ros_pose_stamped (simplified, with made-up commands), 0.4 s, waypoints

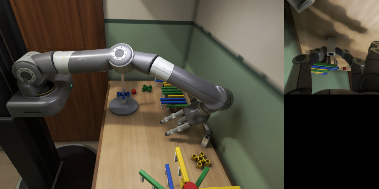R 750 -86 67, -14 45 -88, -95 -30 0, 18, tips 0 -23 175, 30 114 166, 0 18 177, -30 119 162. Base. Camera 473 -698 675, 7 81 -58, 100 -6 4
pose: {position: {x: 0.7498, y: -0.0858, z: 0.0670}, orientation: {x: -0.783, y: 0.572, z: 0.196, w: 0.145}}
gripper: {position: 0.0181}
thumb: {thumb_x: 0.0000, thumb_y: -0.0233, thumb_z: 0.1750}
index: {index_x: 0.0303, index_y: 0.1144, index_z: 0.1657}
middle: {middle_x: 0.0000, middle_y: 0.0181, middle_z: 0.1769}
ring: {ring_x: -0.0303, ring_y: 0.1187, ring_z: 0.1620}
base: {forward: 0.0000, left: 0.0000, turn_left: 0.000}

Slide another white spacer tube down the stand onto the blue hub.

pose: {position: {x: 0.7499, y: -0.0859, z: 0.1031}, orientation: {x: -0.783, y: 0.572, z: 0.195, w: 0.145}}
gripper: {position: 0.0031}
thumb: {thumb_x: 0.0000, thumb_y: -0.0147, thumb_z: 0.1723}
index: {index_x: 0.0303, index_y: 0.1089, index_z: 0.1698}
middle: {middle_x: 0.0000, middle_y: 0.0060, middle_z: 0.1727}
ring: {ring_x: -0.0303, ring_y: 0.1061, ring_z: 0.1703}
